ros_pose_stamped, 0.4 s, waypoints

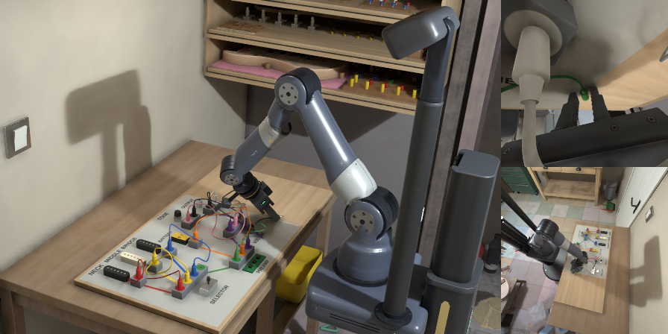R 392 -158 34, -40 -49 -77, 77 -64 0, 22. Base. Camera -272 1505 1035, 37 -82 -43, -90 -43 5
pose: {position: {x: 0.3917, y: -0.1581, z: 0.0336}, orientation: {x: 0.852, y: 0.401, z: -0.305, w: 0.144}}
gripper: {position: 0.0220}
base: {forward: 0.0000, left: 0.0000, turn_left: 0.000}

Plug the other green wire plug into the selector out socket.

pose: {position: {x: 0.3913, y: -0.1584, z: 0.0322}, orientation: {x: 0.852, y: 0.402, z: -0.304, w: 0.143}}
gripper: {position: 0.0000}
